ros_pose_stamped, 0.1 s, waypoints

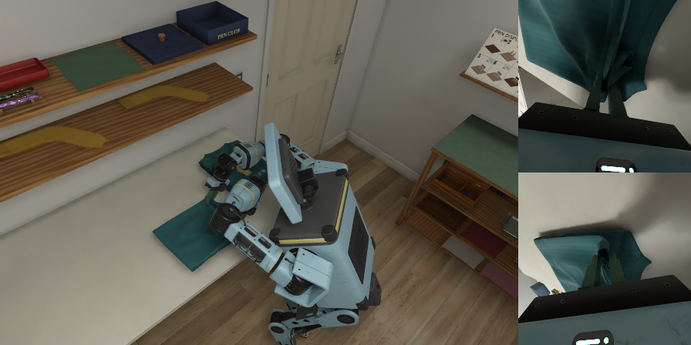R 567 -128 52, 24 43 -87, -40 -77 -49, 16. L 397 -44 51, 24 42 -88, -41 -77 -48, 14. Base. Camera 84 1009 1456, 16 -70 -70, -95 -30 8
right_pose: {position: {x: 0.5672, y: -0.1283, z: 0.0518}, orientation: {x: -0.939, y: 0.232, z: -0.066, w: 0.243}}
right_gripper: {position: 0.0163}
left_pose: {position: {x: 0.3970, y: -0.0441, z: 0.0510}, orientation: {x: -0.939, y: 0.236, z: -0.068, w: 0.240}}
left_gripper: {position: 0.0138}
base: {forward: 0.0000, left: 0.0000, turn_left: 0.000}

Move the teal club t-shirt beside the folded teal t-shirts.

right_pose: {position: {x: 0.5672, y: -0.1291, z: 0.0510}, orientation: {x: -0.939, y: 0.232, z: -0.066, w: 0.243}}
right_gripper: {position: 0.0292}
left_pose: {position: {x: 0.3965, y: -0.0439, z: 0.0505}, orientation: {x: -0.940, y: 0.235, z: -0.067, w: 0.239}}
left_gripper: {position: 0.0295}
base: {forward: -0.0002, left: -0.0002, turn_left: 0.000}
